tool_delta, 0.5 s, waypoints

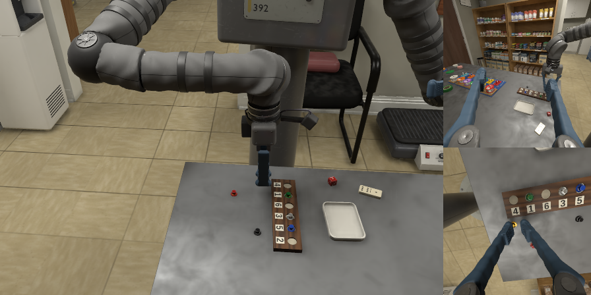R 91 568 662, 5 100 -1, -9 0 -100, 15. L 411 326 578, -94 7 -33, -31 20 93, 124. Camera 600, 0 59 81, 100 1 0

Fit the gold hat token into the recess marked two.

R501491500500500500500
